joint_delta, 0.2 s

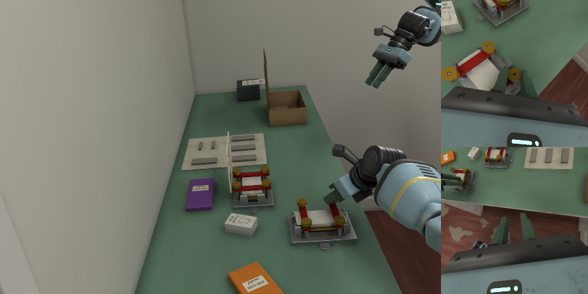R joints 151 77 -95 135 -85 67 28, 444 -250 1068, 54 36 -76, 57 -82 0, 26. L joints 96 55 -71 122 -123 58 31, 541 159 892, 54 -42 -73, -62 -79 -1, 26. Torso joints 365. Base. Camera 490 1109 1506, 31 -85 -43, -95 -29 -11

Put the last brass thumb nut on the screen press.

L500500500500500500500510 B500500500
